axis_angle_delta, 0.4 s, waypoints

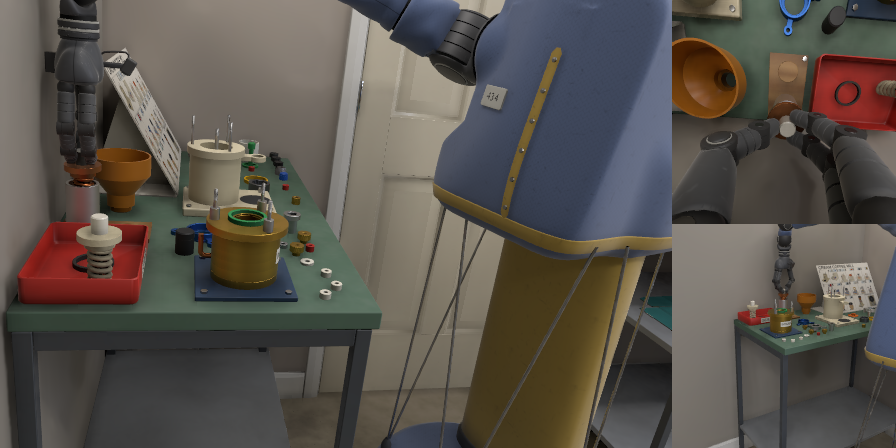R 858 -273 147, -1 0 -100, 30 95 0, 9, tips 0 -16 176, 15 16 178, -15 14 178. Camera 1015 742 400, -53 -78 -33, -85 52 13

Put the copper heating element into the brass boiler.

position: 0.1 0.1 5.5; gripper: 0.0; thumb: 0.0 1.8 -0.8; index: 0.0 -1.4 -0.6; middle: 0.0 -1.5 -0.6
